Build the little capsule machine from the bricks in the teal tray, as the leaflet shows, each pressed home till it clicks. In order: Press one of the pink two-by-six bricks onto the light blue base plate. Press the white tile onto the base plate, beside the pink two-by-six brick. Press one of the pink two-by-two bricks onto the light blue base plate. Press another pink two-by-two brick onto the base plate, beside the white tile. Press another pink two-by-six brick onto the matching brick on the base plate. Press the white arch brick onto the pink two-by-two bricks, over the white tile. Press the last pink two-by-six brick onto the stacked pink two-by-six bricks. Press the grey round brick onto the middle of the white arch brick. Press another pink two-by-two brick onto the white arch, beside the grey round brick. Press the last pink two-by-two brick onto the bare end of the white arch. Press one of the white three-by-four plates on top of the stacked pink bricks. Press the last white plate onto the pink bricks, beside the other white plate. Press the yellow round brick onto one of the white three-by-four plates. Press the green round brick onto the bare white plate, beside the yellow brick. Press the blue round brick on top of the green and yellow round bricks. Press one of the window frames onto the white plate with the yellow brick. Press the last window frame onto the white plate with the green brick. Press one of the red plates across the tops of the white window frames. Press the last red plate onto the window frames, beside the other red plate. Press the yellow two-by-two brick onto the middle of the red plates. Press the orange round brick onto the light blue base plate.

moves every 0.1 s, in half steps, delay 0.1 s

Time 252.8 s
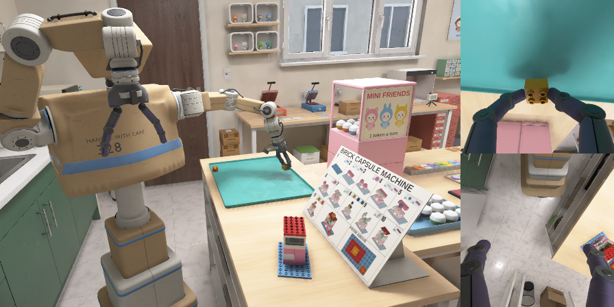C519 R439553429500600500579500561126t500426646i500574647e385490436 L563641597531594512464500593026t500521646i500479646e495556606

L478492370499512502500e543502474
L479490373499514502500e553498462
L477488372499514502500e564484450
L478486370497514501500e570472441
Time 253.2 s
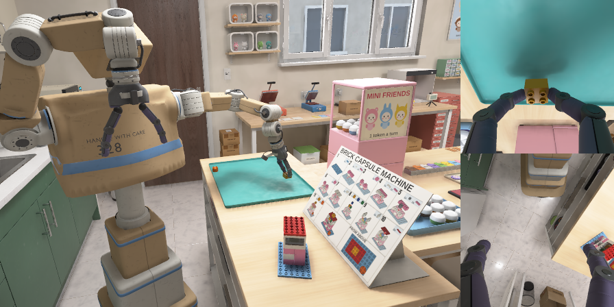C519 R440553429500600500579500561126t500426646i500574647e385490436 L559640573531594510472499596026t500521646i500479646e502556602

L477486372499514502500
L477482375499514502500
L479478373499514502500
L478478378499514502500
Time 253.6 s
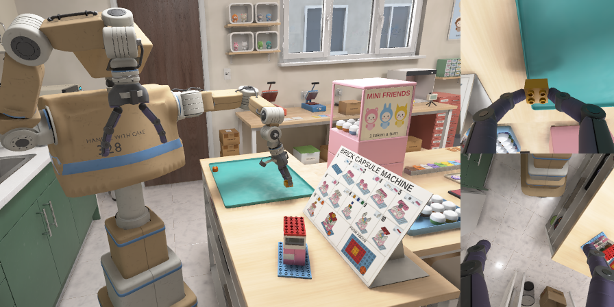C519 R440553429500600500579500561126t500426646i500574647e385490436 L555636541532594506483499599026t500521646i500479646e521550581

L478474378499514502500e551476392
L479470376498514499500e540470386
L478466378498514499500e528462383
L478464378499514502500e516456382
